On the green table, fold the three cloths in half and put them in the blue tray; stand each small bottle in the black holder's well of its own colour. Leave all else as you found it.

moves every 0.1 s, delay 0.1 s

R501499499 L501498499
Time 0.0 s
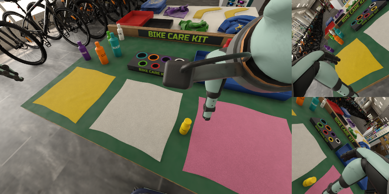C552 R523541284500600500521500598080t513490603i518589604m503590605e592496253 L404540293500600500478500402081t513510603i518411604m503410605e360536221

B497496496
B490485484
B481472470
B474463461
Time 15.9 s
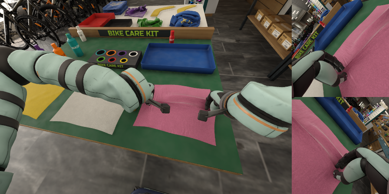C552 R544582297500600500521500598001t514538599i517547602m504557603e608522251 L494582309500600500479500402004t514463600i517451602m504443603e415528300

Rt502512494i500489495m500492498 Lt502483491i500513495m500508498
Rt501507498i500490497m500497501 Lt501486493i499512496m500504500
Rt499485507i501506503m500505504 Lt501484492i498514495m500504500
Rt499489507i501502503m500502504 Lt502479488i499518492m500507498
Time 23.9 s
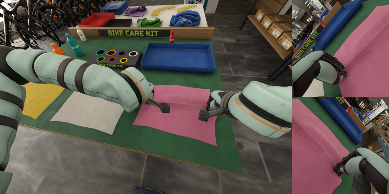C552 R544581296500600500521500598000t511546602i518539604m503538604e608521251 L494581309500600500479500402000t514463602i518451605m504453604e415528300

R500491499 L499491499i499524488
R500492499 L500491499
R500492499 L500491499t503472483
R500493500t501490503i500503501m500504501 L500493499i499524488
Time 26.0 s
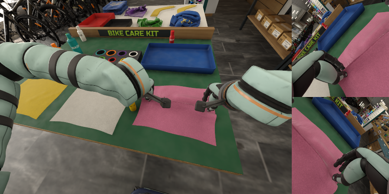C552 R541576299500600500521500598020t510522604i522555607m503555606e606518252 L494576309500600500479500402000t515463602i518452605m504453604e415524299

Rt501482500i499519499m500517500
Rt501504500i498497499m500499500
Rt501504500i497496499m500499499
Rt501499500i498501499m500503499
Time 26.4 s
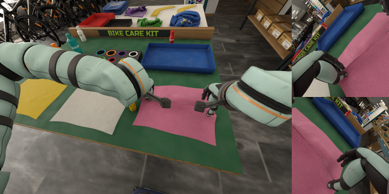C552 R541576299500600500521500598043t511511604i520568606m503566606e606518253 L494576309500600500479500402000t515463602i518452605m504453604e415524299

Rt501489500i499512500m500512500
Rt501484500i499516500m500516500
Rt501483499i499514500m501517500
Rt501487499i499510499m501513500
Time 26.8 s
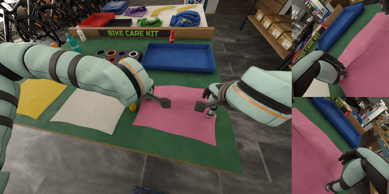C552 R541576299500600500521500598066t512500605i518580606m503579606e606518253 L494576309500600500479500402000t515463602i518452605m504453604e415524299

Ri500507499
hold
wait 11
R500500499
R500503499
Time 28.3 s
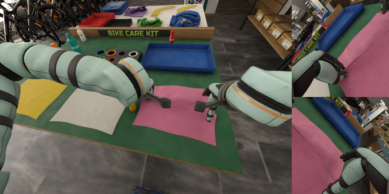C552 R541576299500600500521500598080t513490603i518587605m504589606e606518253 L494576309500600500479500402000t515463602i518452605m504453604e415524299

R500507499
R500509499
R499508499
R499507499
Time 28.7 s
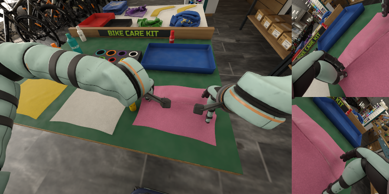C552 R541579299500600500521500598080t513490603i518587605m504589606e606520253 L494576309500600500479500402000t515463602i518452605m504453604e415524299

R500506499
R500505499
R500504499
Rm500501500
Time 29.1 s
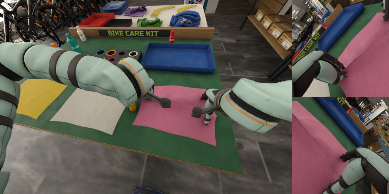C552 R541582299500600500521500598080t513490603i518587605m504589606e606522254 L494576309500600500479500402000t515463602i518452605m504453604e415524299

hold
hold
L500499500
Rt500504501i500499500m499500500
Rt500503501m500496500
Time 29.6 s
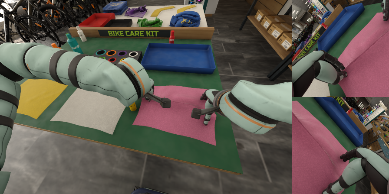C552 R541582299501600501521499598080t513490603i518587605m504589605e606522255 L494577309500600500479500402000t515463602i518452605m504453604e415525299

Rt500505501i500497500m500495500
R500501499i500498500m500494501
Rt500514503i500496501
Rt500529502i500487502m500489501
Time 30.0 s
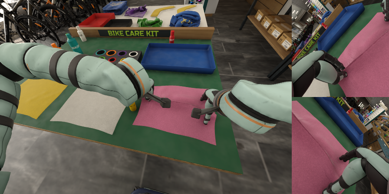C552 R541582299500600501521499598080t513492604i518583606m503588604e606522254 L494577309500600500479500402000t515463602i518452605m504453604e415524299

Rt501540499i499479502m500485501
Rt502535498
Rt502532494i500485499m500491500
Rt504537485i500474491m500482498
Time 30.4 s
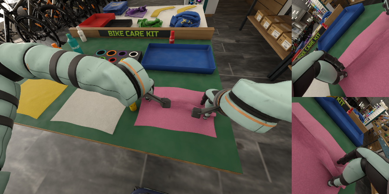C552 R541582299500600500521500598041t512516607i517565609m503575606e606522255 L494576310500600500479500402000t515463602i518452605m504453604e415525300

Rt503530485i500472488m500480497
Rt500503498i500487494m500492499
Rt498470508i501512499m500510501
Rt498457509i501520500m500518502
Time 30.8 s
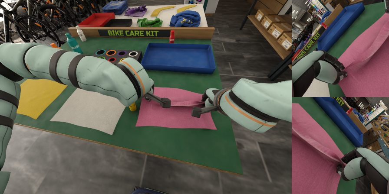C552 R541582299500600501521499598000t515547596i517555605m503558604e606522254 L493577309500600500479500402000t515463602i518452605m504453604e415524299

Rt498463505i501522500m500515501
Rt499477500i501522499m500513500
Rt499482499i500510499m500509500
Rt500483499i499500500m500508500
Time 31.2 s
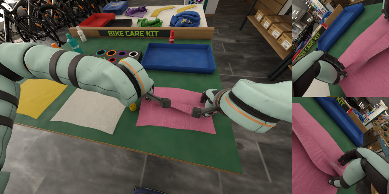C552 R541582299500600500521500598049t513513604i518577605m503573605e606522254 L494576309500600500479500402000t515463602i518452605m504453604e415524299

Rt500484499i500496501
hold
Rt500498500m500504501
Rt500512502i500494501m500498501
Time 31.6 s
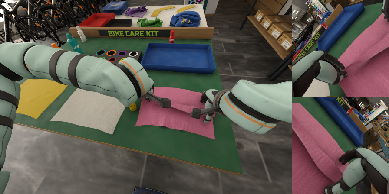C552 R541582299500600500521499598068t513496603i518577605m504576604e606522255 L494576309500600500479500402000t515463602i518452605m504453604e415524299

Rt501528500i499484500m500492500
Rt502540495i499475498m500488499
Rt503540492i499475496m500487498
Rt503533489i500478494m500486497
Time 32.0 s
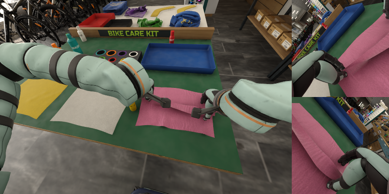C552 R541582299500600500521500598042t512513605i517566606m504569604e606522254 L494576309500600500479500402000t515463602i518452605m504453604e415525299

Rt501513495i500485496m500487499
Rt499496502i500494499m500492500
Rt499492504i500498500m500497501
Rt499490504i500501501m500501501
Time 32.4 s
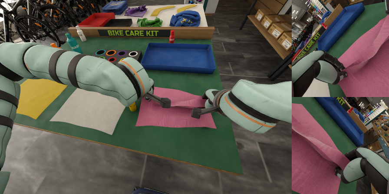C552 R541582299500600500521500598001t515539598i517551603m504554603e606522254 L493576309500600500479500402000t515463602i518452605m504453604e415524299

Rt499485504i501509502m500506502
Rt499482503i501514502m500510502
Rt499483502i501515502m500510502
Rt499484502i500513502m500510502
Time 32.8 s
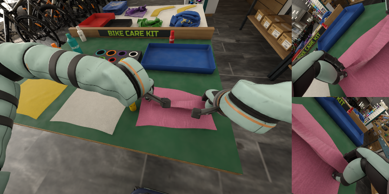C552 R541582299500600500521500598017t513526603i517555604m504557604e606522254 L493576309500600500479500402000t515463602i518452605m504453604e415524299

Rt499486501i500511501m500508501
Rt500488501i500510501m500508501
hold
Rt500492500i500507500
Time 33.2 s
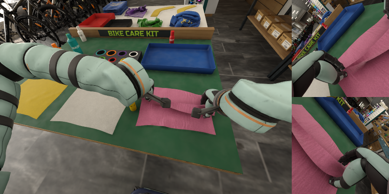C552 R541582299500600500521500598038t512514604i518565605m504565605e606522254 L494576309500600500479500402000t515463602i518452605m504453604e415525299

Rt500498500i500503500m500502500
Rt500504500i500496500m500496500
Rt500505500
hold
Rt500504500i500498500m500499500
Rt501519497i500488498m500495499
Rt503532491i500479495m500491498
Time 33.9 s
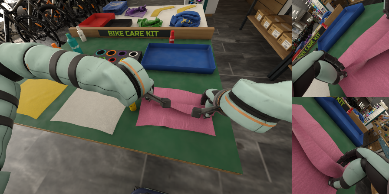C552 R541582299500600500521500598040t512512604i518566605m504565605e606522254 L494576309500600500479500402000t515463602i518452605m504453604e415524299

Rt504538486i499475493m500488497
Rt503526490m500489498
Rt500506499i500494499m500493499
Rt500498502i500497501m500497501
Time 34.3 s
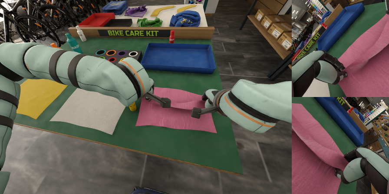C552 R541583299500600500521500598000t514539598i517549602m504555602e606522254 L493576309500600500479500402000t515463602i518452605m504453604e415524299

Rt499495503i501499501
Rt499494503m500500501
Rt499494503i500500501
Rt500495502i500501501m500500501
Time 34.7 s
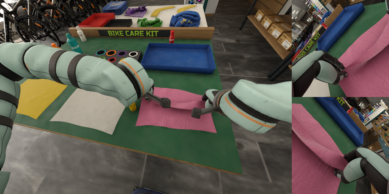C552 R541582299500600500521500598003t513535601i517549604m504552604e606522254 L493576309500600500479500402000t515463602i518452605m504453604e415524299

Rt500496501
Rt500497501
Rt500497501i500502501m500500501
Rt500501500i500499500m500499500
Rt501512496i500492498m500495499
Rt503523489i500485494m500491497
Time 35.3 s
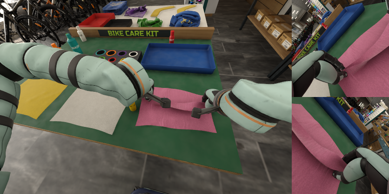C552 R541582299500600500521500598006t513531603i517549604m504552604e606522254 L493576309500600500479500402000t515463602i518452605m504453604e415524299

Rt504527484i499481490m500489495
R499500498t504525485i499481490m500491496
Rt503525485
Rt503525485i498480490m501492497
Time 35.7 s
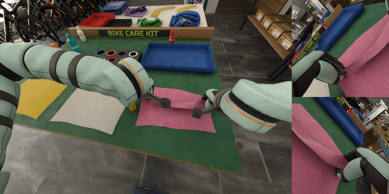C552 R541582299500600500521500598000t514537601i518548604m503547603e606522254 L493576309500600500479500402000t515463602i518452605m504453604e415524299

Rt504526485i499479490
Rm501491496
Rt504527484i499478489
Rm501490496
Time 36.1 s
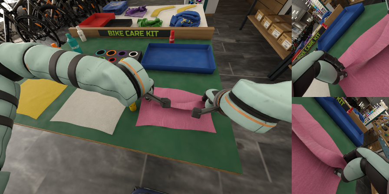C552 R541582299500600500521500598000t514537602i518548604m503546604e606522254 L493576309500600500479500402000t515463602i518452605m504453604e415524299

hold
R500500499i499477488 L500498499
R500498499t504528483m501491495 L500496499
R500495499 L500493499
R500491499m501491495 L500489499
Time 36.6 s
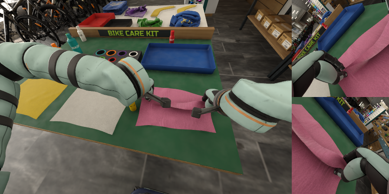C552 R541582299500600500521500598000t513537602i517547605m503545604e606522254 L493576309500600500479500402000t515463602i518452605m504453604e415524299

R500487499i499477488 L500486499
R500484499m501491495 L500483499
R500483500 L500482500
R500482500 L500482500
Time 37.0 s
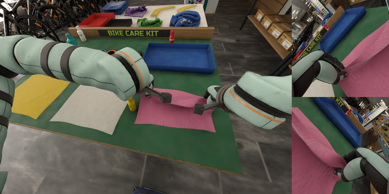C552 R541577299500600500521500598000t514537602i517547605m503545604e606519253 L493571309500600500479500402000t515463602i518452605m504453604e414521298

R500483500t504529483 L500482499
R500483500 L500481499
R500483499m501490495 L500481499
R499482499t504529482i498476487 L500482500
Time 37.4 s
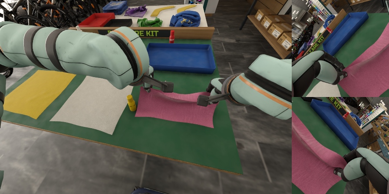C552 R541570299500600500521500598000t514537602i518547605m503545604e606516251 L494563309500600500479500402000t515463602i518452605m504453604e414516296

R499483500 L500482500
R500483500 L500482500
R500483499 L500481499
R500483499 L500482499
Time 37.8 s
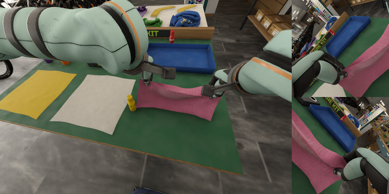C552 R541563299500600500521500598000t515537603i518547605m506545604e606512250 L494556310500600500478500402000t515463602i518452605m504453604e414512295

R500483500 L500482499
R500483500 L500482500
R500484500 L500482500
R500486499 L500485499
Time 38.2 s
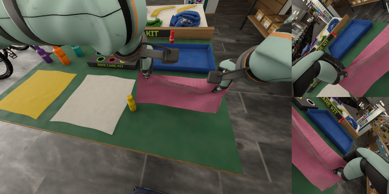C552 R541556300500600500521500598000t514537602i519546605m506544604e605509248 L494548310500600500479500402000t515463602i518452605m504453604e414508293

R500488499 L500488499
R500492499 L500492499
R499496499 L500495499
hold
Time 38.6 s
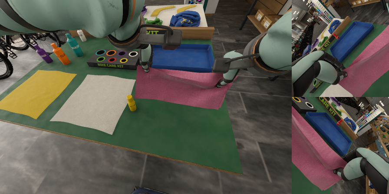C552 R541552300500600500521500598000t514537602i519546605m506544604e605507247 L494543310500600500479500402000t515463602i518452605m504453604e414506292

R500498499
hold
hold
hold
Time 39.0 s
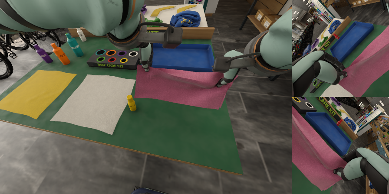C552 R541552300500600500521500598000t514537602i519546605m506544604e605507247 L494543310500600500479500402000t515463602i518452605m504453604e414506292

hold
B504500500
B515501500
B528501500
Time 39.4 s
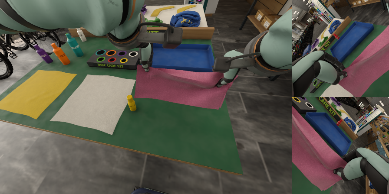C552 R541552300500600500521500598000t514537602i519546605m506544604e605507248 L494543310500600500479500402000t515463602i518452605m504453604e414506293

R500502505 B538502500
B541502500
B537502500
B526501500
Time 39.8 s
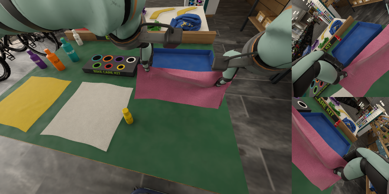C552 R541552300500600499521501598000t514537602i519546605m506544604e605507247 L494544311500600499479499402000t515463602i518452605m504453604e414506292

hold
hold
hold
hold
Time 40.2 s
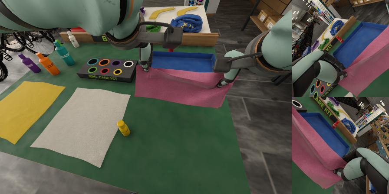C553 R541551299500600500521500598000t514537602i519546605m506544604e605506246 L494543309500600500479500402000t515463602i518452605m504453604e414505291

hold
hold
hold
hold
